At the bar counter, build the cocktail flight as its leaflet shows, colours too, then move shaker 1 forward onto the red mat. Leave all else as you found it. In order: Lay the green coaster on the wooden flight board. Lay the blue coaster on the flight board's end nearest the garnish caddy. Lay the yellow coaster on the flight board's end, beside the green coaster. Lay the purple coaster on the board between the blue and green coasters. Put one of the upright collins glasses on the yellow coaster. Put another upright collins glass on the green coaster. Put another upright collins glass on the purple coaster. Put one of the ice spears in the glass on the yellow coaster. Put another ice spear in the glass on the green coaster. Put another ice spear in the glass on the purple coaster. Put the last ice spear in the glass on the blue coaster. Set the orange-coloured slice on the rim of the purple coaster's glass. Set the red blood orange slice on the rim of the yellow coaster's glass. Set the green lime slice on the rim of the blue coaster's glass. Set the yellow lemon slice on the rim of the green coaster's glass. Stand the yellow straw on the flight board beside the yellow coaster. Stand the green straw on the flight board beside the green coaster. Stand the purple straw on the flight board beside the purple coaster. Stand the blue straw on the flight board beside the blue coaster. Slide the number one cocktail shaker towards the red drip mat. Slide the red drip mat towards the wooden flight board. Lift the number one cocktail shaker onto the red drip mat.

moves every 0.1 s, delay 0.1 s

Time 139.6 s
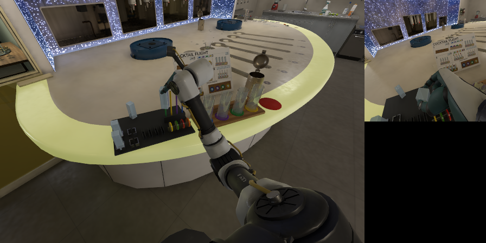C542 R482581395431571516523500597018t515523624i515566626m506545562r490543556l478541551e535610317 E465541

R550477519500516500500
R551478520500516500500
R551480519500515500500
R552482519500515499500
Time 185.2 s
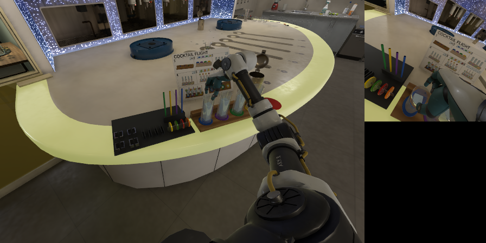C542 R532601412477597489463501593030t515516624i515578625m506544571r490541561l479539555e569586322 E465541

R499494499m500500502r500500503l500500504
R499487499501500500500r500500502l501500502
R495485496502500499500l501500501
R487490492505501498500r500499501
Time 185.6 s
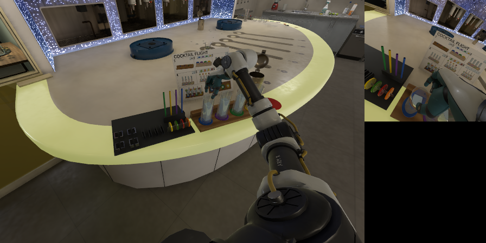C542 R532598412477597490463501593030t515516624i515578625m506544574r490541565l479539559e568586323 E465541

R475500486508501497500l500500501
R463510480511501496500
R456521477513501495500
R454531478514501494500
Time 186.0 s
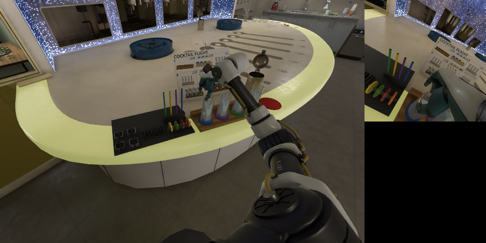C542 R522600407482598502464492593030t515516624i515578625m506544574r490540566l479539560e570590320 E465541

R460539481514501495500
R467545484513501495500
R479543488510501496500
R489535493506501497500
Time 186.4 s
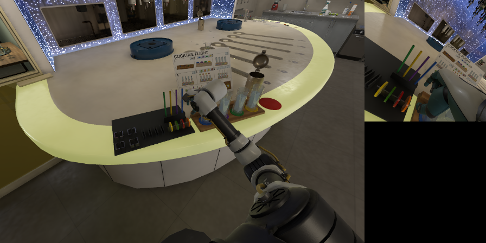C542 R508616401489597520465478591030t515516624i515578625m506544574r490540566l479539560e561609311 E465541

R497522497
R500511498501500500500
hold
hold
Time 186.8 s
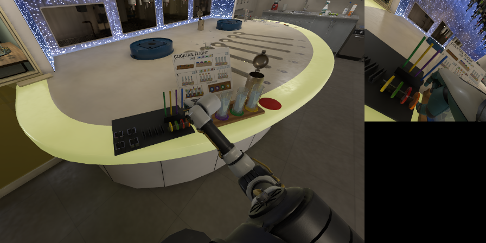C542 R506624401491597524465475590030t515516624i515578625m506544574r490540566l479539560e557616304 E465541

hold
hold
R499498499
hold
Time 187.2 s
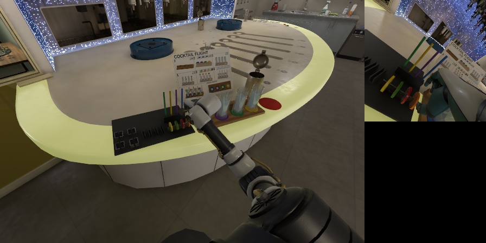C542 R506624401491597524465475590030t515516624i515578625m506544574r490540566l479539560e558616304 E465541

hold
hold
hold
R499505499t500493500i500508500
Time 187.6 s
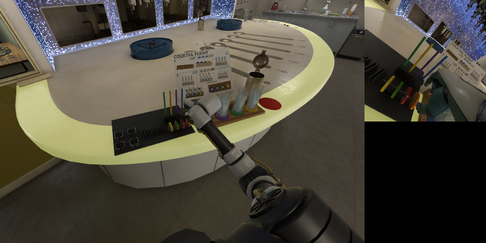C542 R506624401491597524465475590030t515516624i515578625m506544574r490540566l479539560e557616304 E465541

R499513500
R499520500t500494500
R499521499
R500518499
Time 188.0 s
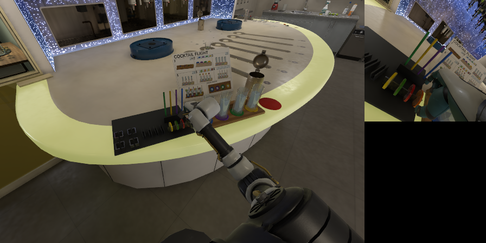C542 R506630401491597523465475590040t515509624i515585625m506544574r490540566l479539560e557618303 E465541

R500514499
R499508499
hold
hold
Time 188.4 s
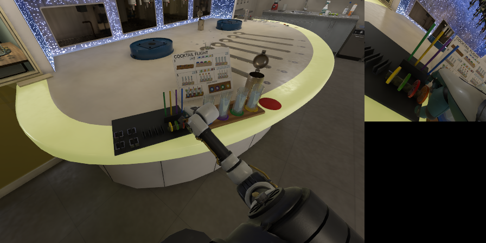C542 R506636401491597524465475590041t515509624i515585625m506544574r490540566l479539560e556620300 E465541

hold
hold
R500498499
R500498500
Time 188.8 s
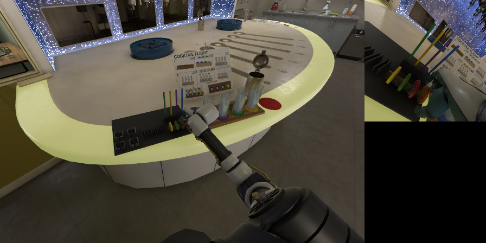C542 R506636401491597524465475590041t515509624i515585625m506544574r490540566l479539560e555620300 E465541

hold
hold
hold
Rt500513500i500488500
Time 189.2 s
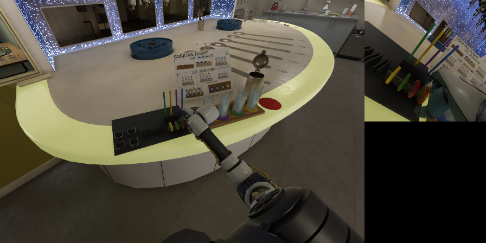C542 R506636401491597524465475590041t515509624i515585625m506544574r490540566l479539560e555620300 E465541

hold
Rt500512500i500489500
Rt500500499i500499500
Rt501505499i501494499m500500498r500500498l500500498
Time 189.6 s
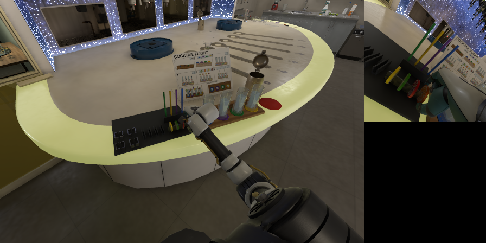C542 R506636401491597524465475590029t515516625i514577626m506544574r490540566l479539560e555620300 E465541

Rt501509498i502490498m500500497r500500497
Rt501510499m500500497r500500497l501500497
Rt500513498i501488498m500500497r500500497
Rm500500497r500500497l501501498
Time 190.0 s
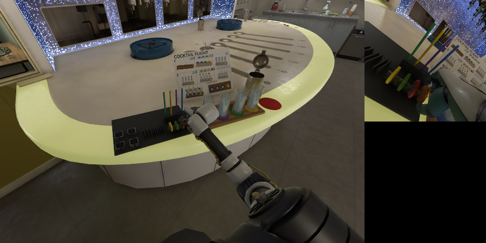C542 R506636401491597524465475590029t515516624i516576625m506544571r490540563l479539557e555620300 E465541

Rm500500497r500500497l501501498
Rt501512499m500500497r500500497l500500498
R500496499m500500497l500500498
R500487499m500500497r500501497l500500498
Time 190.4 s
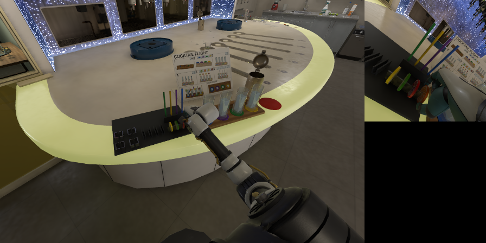C542 R506636401491597524465475590029t515516624i515576625m506544567r490540559l479540554e555620300 E465541

R500476499
R499466499501503500500m500501498l500501498
R500460498500507500500
R504451499500512500500m500501498r499501499
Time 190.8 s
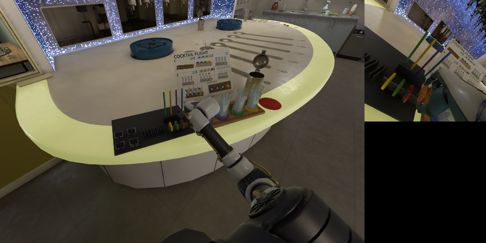C542 R506627401491597524467474591029t515516624i515576625m506545564r491541557l479541552e556618303 E465541

R509446500500516499500
R515445503500519499500
R521448506500520500500r500502499l500501499
R528454509500521500500
